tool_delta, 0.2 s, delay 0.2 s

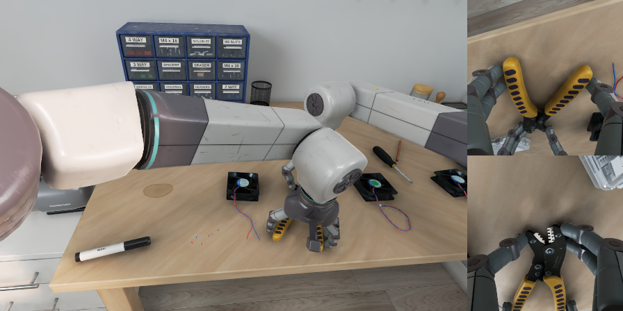R 201 447 484, 0 100 0, 99 0 -16, 42, tips 0 -30 145, 12 26 146, -12 32 147. L 158 443 339, 6 97 24, -98 2 20, 102, tips 0 60 147, 12 -59 148, -12 -60 148. Camera 465, 2 59 81, 100 -4 0

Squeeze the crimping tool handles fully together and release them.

R500500500500500506484t500523493i500484496m500477494 L500499501500500500513t500507498i500495499m500494498
